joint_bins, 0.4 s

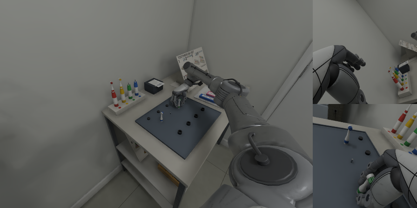R joints 54 63 -42 46 116 -93 -73, 626 -540 30, -21 11 -97, 37 93 2, 18, tips 16 33 134, 26 66 136, 7 69 135, -11 43 71. L joints 41 31 24 133 79 -93 3, 561 224 369, 42 -51 -75, -44 61 -66, 104, tips 9 10 133, 25 -112 135, 6 -113 135, -11 -113 131. Torso joints 685. Base. Head -32 37. Camera 129 -47 558, 67 -42 -61, -53 -85 0

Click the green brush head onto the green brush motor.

128 128 128 128 128 128 128 14 128 131 128 128 123 128 128 124 128 128 128 128 128 128 128 128 128 128 128 255 128 128 128 128 128 128 128 128 128 128 128 128 128 128 128 128 128 128
